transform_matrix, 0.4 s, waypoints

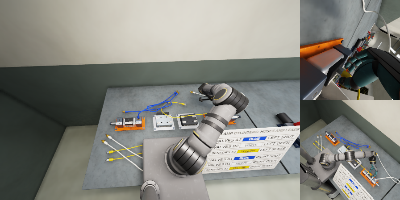R 321 -382 935, -89 -20 -40, 27 -96 -11, 25, tips 13 20 104, 20 58 105, 5 57 105. Base. Camera 13 154 1543, 59 -3 -81, -6 -100 0
matrix: 0.365 0.265 -0.893 0.321 0.202 -0.958 -0.202 -0.382 -0.909 -0.107 -0.403 0.935; gripper: 0.025; thumb: 0.013 0.020 0.104; index: 0.020 0.058 0.105; middle: 0.005 0.057 0.105
base: 0.000 0.000 0.000

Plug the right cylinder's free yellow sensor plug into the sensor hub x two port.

matrix: 0.365 0.265 -0.893 0.354 0.202 -0.958 -0.202 -0.374 -0.909 -0.107 -0.403 0.956; middle: 0.005 0.058 0.105
